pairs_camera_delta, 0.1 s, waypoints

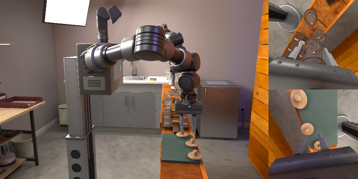R 231 170 933, 1 98 20, -99 -2 14, 34. L 296 -41 1427, 1 98 20, 96 -7 28, 68. Base. Camera 1431, -1 -98 -19

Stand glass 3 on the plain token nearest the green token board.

R: position x=+1 y=+15 z=-80 rotation rx=-0.2 ry=+0.2 rz=+0.1 | L: position x=-19 y=+21 z=-77 rotation rx=+0.0 ry=+0.0 rz=+0.1 grip=-10 | base forward=+0 left=+0 turn_left=-0.1
